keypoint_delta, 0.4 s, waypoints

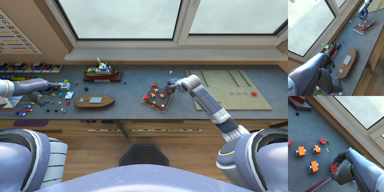R 185 579 415, -1 100 0, -18 0 98, 23, tips 15 28 124, 24 66 125, 6 66 124, -10 41 57, -22 41 52. L -420 400 243, 1 100 0, -48 0 -88, 21, tips 17 -22 107, 17 -72 108, 6 -43 74, -10 -40 66, -21 -39 60. Base. Head 0 57. Camera 632, 0 84 54, 100 0 0

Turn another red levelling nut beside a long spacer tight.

R501500501473500523526500481t501510497i499496499m500497499r499501499l500500499 L499500500498501497503501505t500500500i500500500m500500501r500500500l500501499 B500500500
